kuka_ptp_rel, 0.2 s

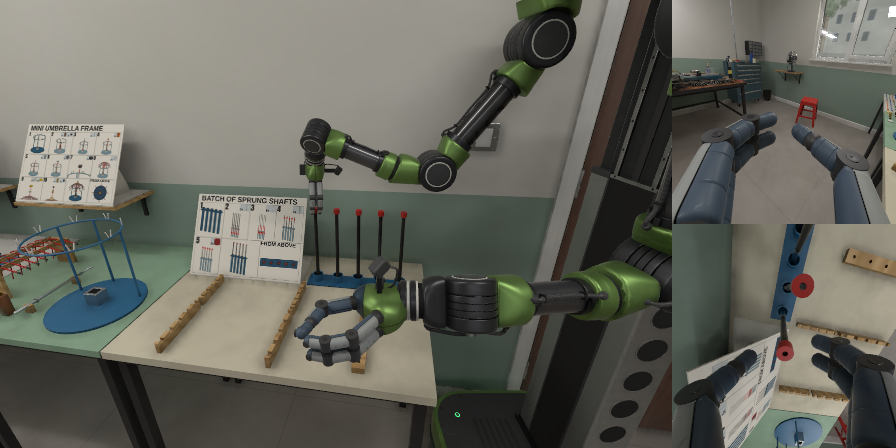R joints 3 29 84 -38 -100 -111, 642 -310 1001, 3 3 -100, -14 99 2, 59, tips 0 -39 145, 12 38 146, -12 38 147. L joints 12 -13 109 66 -25 26, 604 331 1045, 87 49 -8, 49 -87 -3, 16, tips 0 17 146, 12 -16 147, -12 -16 146. Torso joints 699. Base. Camera 562 679 1364, 1 -92 -40, -100 -1 -2

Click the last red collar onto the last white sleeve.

R: PTP_REL {A1 -2.18, A2 -1.36, A3 3.35, A4 -0.28, A5 -0.96, A6 -2.53}
R: GRIP(59.8)
L: GRIP(16.3)
